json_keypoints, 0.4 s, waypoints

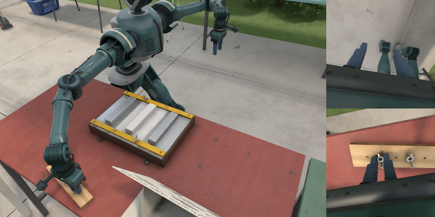R 253 -776 32, 0 1 -100, -100 -5 0, 14. L 386 235 144, 1 0 -100, -4 -100 0, 57. Base. Camera 814 -999 842, -42 62 -66, 85 52 -5
{"right": {"points": [252.9, -776.4, 152.1, 269.6, -774.6, 32.1, 235.8, -776.4, 32.2]}, "left": {"points": [385.4, 235.0, 264.0, 385.0, 196.2, 144.1, 387.8, 273.3, 143.9]}, "base": [0.0, 0.0, 0.000]}

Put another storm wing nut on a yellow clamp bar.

{"right": {"points": [253.2, -775.7, 188.3, 263.0, -774.4, 68.3, 242.9, -775.5, 68.4]}, "base": [0.0, -0.1, 0.000]}
